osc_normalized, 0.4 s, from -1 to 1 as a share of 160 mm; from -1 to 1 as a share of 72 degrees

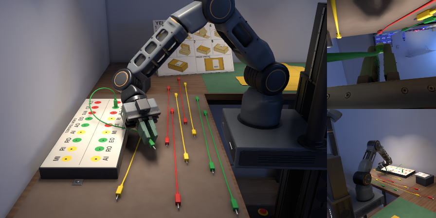R 436 290 67, -40 74 -54, -88 -47 1, 11. Base. Camera 373 971 442, 4 -92 -40, -100 -4 0

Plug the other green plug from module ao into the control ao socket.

[0.333, -0.088, 0.173, -0.257, -0.207, 0.244, 1.00, 0.000, 0.000, 0.000]
